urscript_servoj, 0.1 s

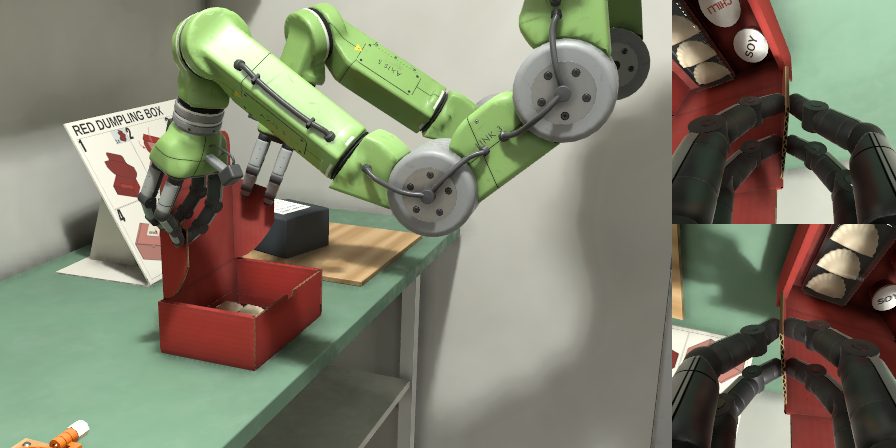R joints -20 -8 52 79 134 128 43, 537 -43 184, 32 12 -94, -37 93 -1, 0, tips 18 -8 146, 18 6 146, -18 7 146, -18 -7 146. L joints 5 -9 46 88 139 135 17, 538 182 184, 32 -13 -94, 38 92 0, 0, tips 18 8 146, 18 -6 146, -18 -7 145, -18 7 145. Torso joints 767. Base. Camera -69 1089 489, 37 -89 -27, -92 -39 1
servoj([-0.3544, -0.1438, 0.9027, 1.3718, 2.3402, 2.2262, 0.7444]) # right
rq_move(255) # right
set_thumb([0.018, -0.008, 0.146]) # right
set_index([0.018, 0.006, 0.146]) # right
set_middle([-0.018, 0.007, 0.146]) # right
set_ring([-0.018, -0.007, 0.146]) # right
servoj([0.0789, -0.1614, 0.8032, 1.5360, 2.4341, 2.3536, 0.2995]) # left
rq_move(255) # left
set_thumb([0.018, 0.008, 0.146]) # left
set_index([0.018, -0.006, 0.146]) # left
set_middle([-0.018, -0.007, 0.145]) # left
set_ring([-0.018, 0.007, 0.145]) # left
set_torso([0.767])
set_base([0.000, 0.000, 0.0000])

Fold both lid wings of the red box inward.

servoj([-0.4309, -0.1210, 0.8698, 1.3832, 2.2231, 2.2412, 1.0244]) # right
set_thumb([0.018, 0.004, 0.141]) # right
set_index([0.018, -0.008, 0.139]) # right
set_middle([-0.018, -0.009, 0.139]) # right
set_ring([-0.018, 0.008, 0.139]) # right
servoj([0.0030, -0.1760, 0.7628, 1.6103, 2.3505, 2.3233, 0.6065]) # left
set_thumb([0.019, -0.003, 0.141]) # left
set_index([0.018, 0.008, 0.139]) # left
set_middle([-0.018, 0.006, 0.139]) # left
set_ring([-0.018, -0.005, 0.139]) # left
set_base([0.000, 0.000, -0.0003])
